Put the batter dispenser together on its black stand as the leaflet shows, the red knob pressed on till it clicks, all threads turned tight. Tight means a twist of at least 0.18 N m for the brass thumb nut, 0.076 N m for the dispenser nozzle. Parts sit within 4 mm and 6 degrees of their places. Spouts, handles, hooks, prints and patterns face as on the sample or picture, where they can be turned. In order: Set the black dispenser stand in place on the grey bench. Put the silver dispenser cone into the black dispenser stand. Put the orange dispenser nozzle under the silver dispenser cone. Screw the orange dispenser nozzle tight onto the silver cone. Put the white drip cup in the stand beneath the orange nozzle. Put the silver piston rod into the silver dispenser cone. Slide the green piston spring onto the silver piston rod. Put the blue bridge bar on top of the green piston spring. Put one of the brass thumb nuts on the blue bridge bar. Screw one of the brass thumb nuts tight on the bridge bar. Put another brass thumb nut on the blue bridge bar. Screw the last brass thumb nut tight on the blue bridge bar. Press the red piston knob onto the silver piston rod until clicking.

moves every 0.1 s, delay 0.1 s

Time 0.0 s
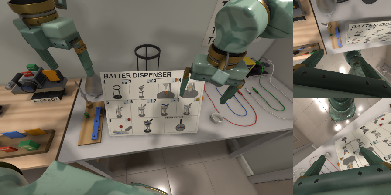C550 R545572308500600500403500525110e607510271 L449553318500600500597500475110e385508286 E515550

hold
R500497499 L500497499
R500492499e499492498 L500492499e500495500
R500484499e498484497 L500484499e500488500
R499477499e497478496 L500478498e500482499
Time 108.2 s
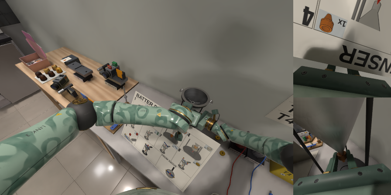C547 R564651360432517571572500570025e608587273 L549613335542564564417500555028e455573299 E500547

R500500499
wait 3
R500500500
hold
hold
R501500502500515500509
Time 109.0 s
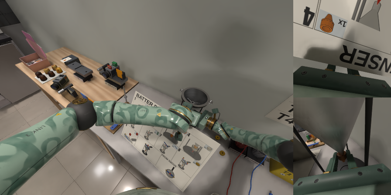C547 R564651360430517569570500571025e608587274 L549613335542564564417500555028e455573299 E500547

R501500503500529500500
R501500500500533500500
R501500500500531500500
R502500500500529500500
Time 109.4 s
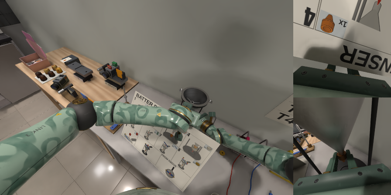C547 R565651361462517591592500539025e607599257 L549613335542564564417500555028e454573299 E500547

R503500499500520499500
R503500498500508499489
R499499500500493500500
R498499500500480501497
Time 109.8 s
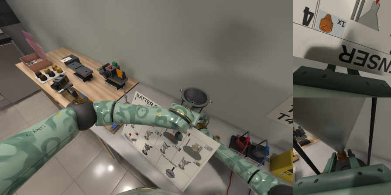C547 R566651361482518597598499519025e602604251 L549613335542564564417500555028e455573299 E500547

R498500499500473501500
R499500499500469500500
R499500498499466500500
R500500498498472499500
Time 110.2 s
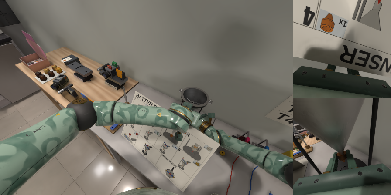C547 R564651361445516582583499556025e610589269 L549613335542564564417500555028e455573299 E500547

R500500498498485499500
R499500500499504500510
R501500502500522500509
R501500501501531500500
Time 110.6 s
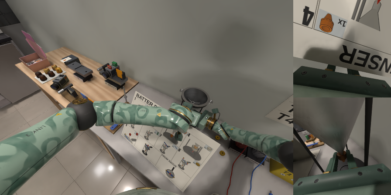C547 R565651361437517575577500564035e610589268 L549613335542564564417500555028e455573299 E500547

R501499500500532500500
R501499501500530500500
R503500500500525500500
R504501498499515499500
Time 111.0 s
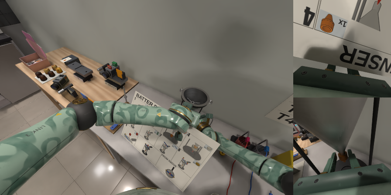C547 R565651361475517595597500525034e601605251 L549613335542564564417500555028e455573299 E500547

R502500498500502500488
R498499500501487500500
R498499501501477500500
R498500499500472500500
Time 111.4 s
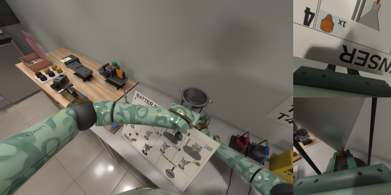C547 R565651361471517594595499530025e607599256 L549613335542564564417500555028e455573299 E500547

R499501498499468500500
R500501498499467500500
R500500498498477499500
R499500499498492499509
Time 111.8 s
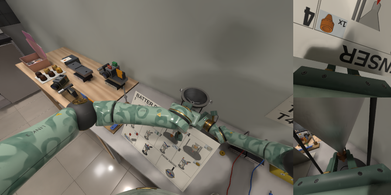C547 R565651360433516572573499568025e609588272 L549613335542564564417500555028e455573299 E500547

R500500501500511500500
R501499502501527500500
R501499501500532500500
R501499500499531500500
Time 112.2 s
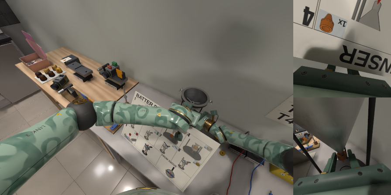C547 R564651361450517585586500550034e610594262 L549613335542564564417500555028e455573299 E500547

R501500500500529500500
R504501498500522499500
R504501498500510499489e479517482
R500500500500495500500e507495504
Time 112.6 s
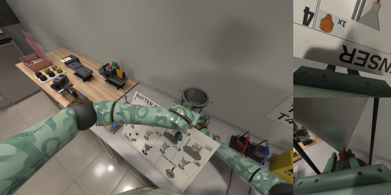C547 R566651361483518597598499517034e598607248 L549613335542564564417500555028e455573299 E500547

R497500500500482501500e533472527
R498500500500474501497
R499500499500470500500
R499501498499467500500
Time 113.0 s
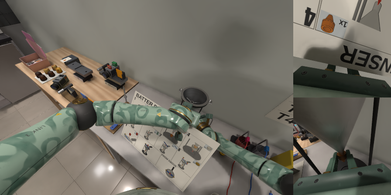C547 R564650361457516589590499544025e610593263 L549613335542564564417500555028e454573299 E500547

R500500497498470500500
R501500498498482499500
R500500500499500500509
R500500501500519500500
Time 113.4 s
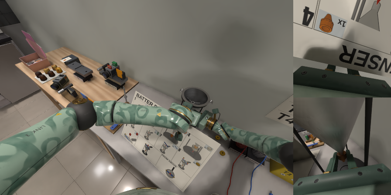C547 R564651360431517570571500570025e609588272 L549613335542564564417500555028e455573299 E500547

R501500502500530500500
R501499501500531500500
R500499500500529499500
R502500500500527499500e456545454
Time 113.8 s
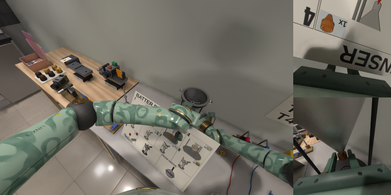C547 R565650361464517592593500537034e606600255 L549613335542564564417500555028e455573299 E500547

R504501498500518500500
R503501498500505500489
R499499501501490500500
R497499501500478500500
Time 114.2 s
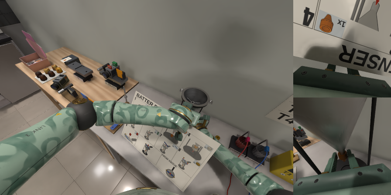C547 R565651361481517597598500520025e602605250 L549613335542564564417500555028e455573299 E500547

R498500499500472500500
R500501498500469500497
R500501497499466500500
R500500498498474499500
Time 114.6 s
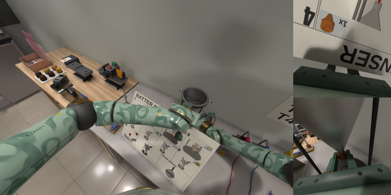C547 R564651360442516580581499559025e610589270 L549613335542564564417500555028e455573299 E500547

R499500500498489499509
R499500501499508500500
R501499501500525500500
R501499501500532500500
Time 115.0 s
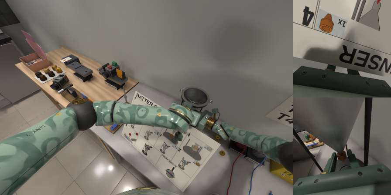C547 R565651361438517577578500563034e611590267 L549613335542564564417500555028e455573299 E500547

R501499501500531499500
R500499501500529499500
R503501499500524500500
R504502497500513500500e471523476
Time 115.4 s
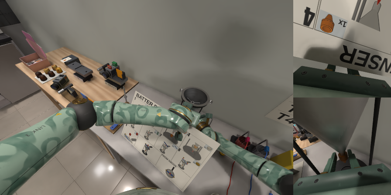C547 R565650361477518596597500524034e600606249 L549613335542564564417500555028e455573299 E500547

R501500499500499500489e501500500
R498499501500485500500e532474526
R498500500500475500500
R500500498500471500497
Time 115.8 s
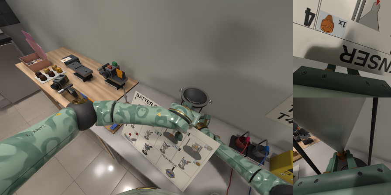C547 R564650361469517594595499532026e607598257 L549613335542564564417500555028e455573299 E500547

R500500497500467500496
R499500497499468500500
R500500498498480500500
R500500500498496500510
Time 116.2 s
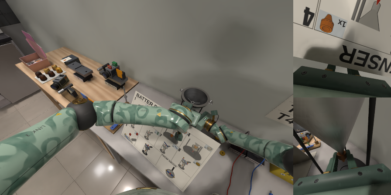C547 R565651360432517571572499569025e609587273 L549613335542564564417500555028e455573299 E500547

R500499502500515500509
R501499502501529500500
R501499500500532500500
R501499500500530500500
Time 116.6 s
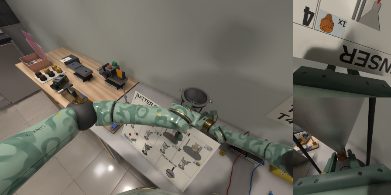C547 R565651361452517586588500548034e610595260 L549613335542564564417500555028e455573299 E500547

R502500500500528500500e463542458
R503502499499520500500
R502501498500508500489
R500499500501493500500
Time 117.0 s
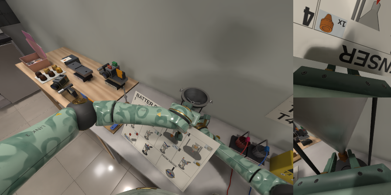C547 R566651361483518597598500517034e599607248 L549613335542564564417500555028e455573299 E500547

R498500500500480500500
R498500500500473500497
R499500499500469500500
R500500498499468500500
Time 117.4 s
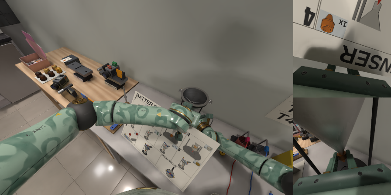C547 R564650361455516588589499546025e610592264 L549613335542564564417500555028e455573299 E500547

R501501498498475499500
R500500498498485499500
hold
R500500499499498500500
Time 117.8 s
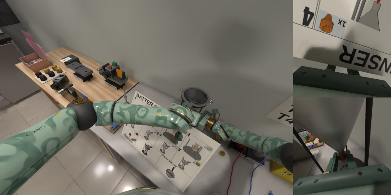C547 R564651360431517570571500571025e609587273 L549613335542564564417500555028e455573299 E500547

R500500500
hold
R500500500500502499509
R501500501500513500500
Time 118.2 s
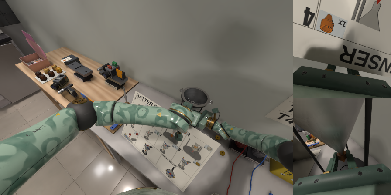C547 R564651360430517569570500571028e609587273 L549613335542564564417500555028e455573299 E500547

R501499502501526500500
R501499501501531499500
R501499500500530500500
R501499500500529500500
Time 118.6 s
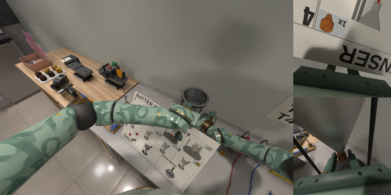C547 R565650361460517590591499541034e608598257 L549613335542564564417500555028e455573299 E500547

R503501499500523500500
R504502498
R500500499500497500488
R498499500500483500500
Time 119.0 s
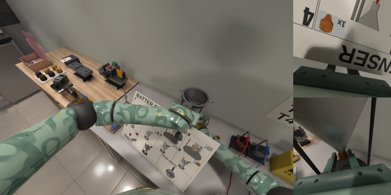C547 R566651361483517597598500518034e601606249 L549613335542564564417500555028e455573299 E500547

R498499500500475500500
R499500499500471500500
R499500498499467500496
R500500497498469500500
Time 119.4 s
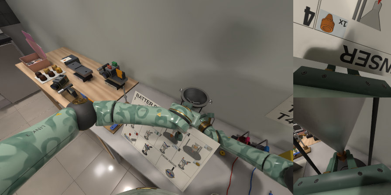C547 R564650361448516584585499552025e610590267 L549613335542564564417500555028e455573299 E500547

R501500498498481499500
R500500500499498500510
R501500501500517501509
R501499501500529500500
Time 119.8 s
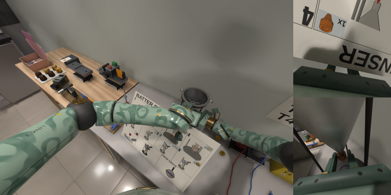C547 R565651361435517574575499566035e610589269 L549613335542564564417500555028e455573299 E500547

R501499500500532499500
R500499500500530500500
R502500500500527500500e456546454
R504501499500518500500
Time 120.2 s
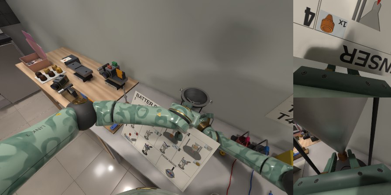C547 R565650361473517595596500527034e601605250 L549613335542564564417500555028e455573299 E500547

R503501498500507500489
R499499500500492500500
R497500500500479500496
R499500499500472500500
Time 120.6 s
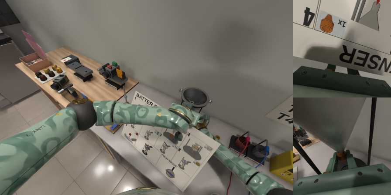C547 R565650361474517595596499526025e605601254 L549613335542564564417500555028e455573299 E500547

R500500498500469500500
R500500498499466500500
R500500498498473499500
R500500499498487499510
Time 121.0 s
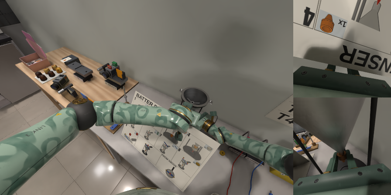C547 R564650360435516574575499566025e609588272 L549613335542564564417500555028e455573299 E500547

R500500500499506500509
R501500501500523500500
R501500501500531500500
R501499501500531500500
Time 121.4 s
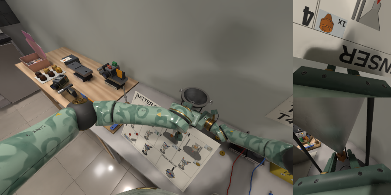C547 R565651361447517583584500554034e610593263 L549613335542564564417500555028e455573299 E500547

R500499500500530500500
R503500499500525499500
R505502498500514499500
R502500499500500500488
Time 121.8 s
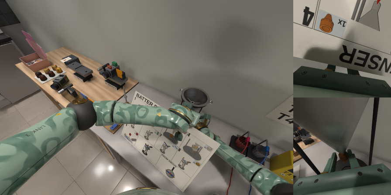C547 R565650361482518597598500518034e598608247 L549613335542564564417500555028e455573299 E500547

R498499501501486500500
R498499500501476500500
R499500499500471500500
R500500498499468500496
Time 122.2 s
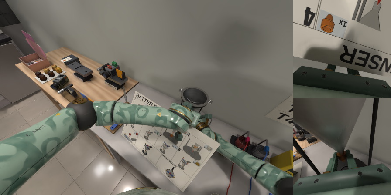C547 R564650361461516590592499540025e610595261 L549613335542564564417500555028e454573299 E500547

R500501497498467500500
R500500498498478499500
R500500500499494499510
R501500501500513500509
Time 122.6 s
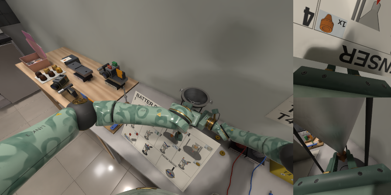C547 R564650360431517570571499570028e609587272 L549613335542564564417500555028e455573299 E500547

R501499501500528500500
R500499500500532500500
R500499500500530500500e480539456
R502500500500529500500
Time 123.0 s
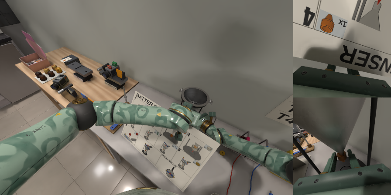C547 R565650361461517591592499539034e607599256 L549613335542564564417500555028e455573299 E500547

R504501499500521500500
R504502498500510500488
R500499500500494500500
R497499501500480500500
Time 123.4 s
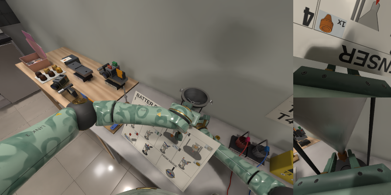C547 R566650361483517597598500518025e602605250 L549613335542564564417500555028e455573299 E500547

R498499500500473500500
R500500499500470500496
R500500498499467500500
R500500497498471500500
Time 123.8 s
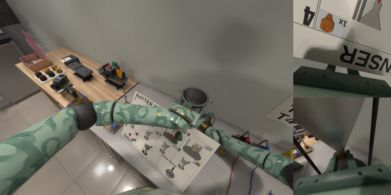C547 R564650361446516583584499555025e610589268 L549613335542564564417500555028e455573299 E500547

R500500498498484499500
R500500500499501499510
R501500501500520500509
R501500501501531500500
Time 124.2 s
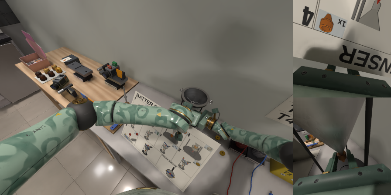C547 R565650361436517575576499565035e611589268 L549613335542564564417500555028e455573299 E500547

R501499500500532500500
R501499501500529500500
R503500500500526500500
R504501498500516500500
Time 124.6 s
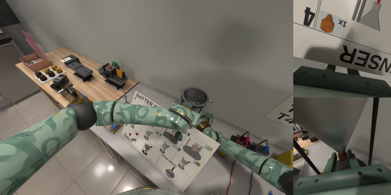C547 R565650361475517595597500526034e601605250 L549613335542564564417500555028e455573299 E500547

R502501498500504500488
R499499501500489500500
R497500501500477500500
R499500499500472500500
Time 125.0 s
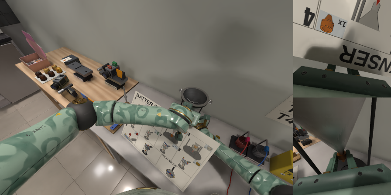C547 R565650361472517594596499529025e607600256 L549613335542564564417500555028e455573299 E500547

R500500498499469500500
R500500498499470500497
R501500498499478500497
R499500498498487500497
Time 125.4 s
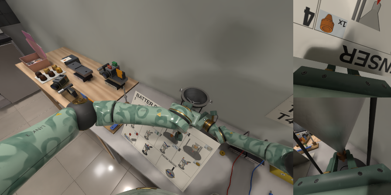C547 R564650360436517575576499565025e609588271 L549613335542564564417500555028e455573299 E500547

R500500499499495499497
hold
R500500500500500500497
R500500500500500500497
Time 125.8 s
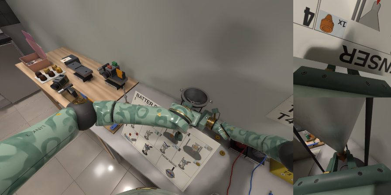C547 R564651360430518570571499571025e609587273 L549613335542564564417500555028e455573299 E500547

R500500500500500500497
R500500500500500500512
hold
hold
R500499500
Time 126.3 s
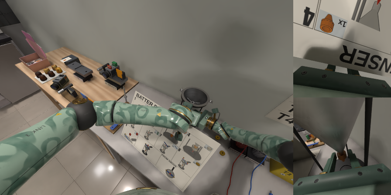C547 R564651360430518570571500571037e608587273 L549613335542564564417500555028e455573299 E500547

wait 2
R501499501500515500500
R501499502500529500500
R501499499500532500500
R500499499500530500500
